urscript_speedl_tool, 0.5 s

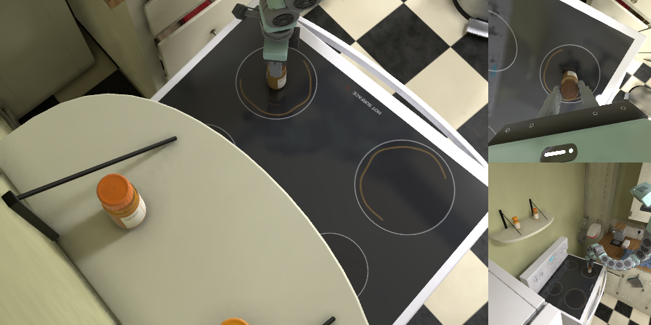R 26 1461 726, 0 100 0, 11 1 99, 38. Base. Camera 2479, -3 95 32, 100 3 0

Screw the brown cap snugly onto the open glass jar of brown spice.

speedl(in_tool([-0.004, 0.003, 0.016, -0.02, 0.00, 1.55]), a=5)
rq_move(255)
set_base([0.000, 0.000, 0.000])
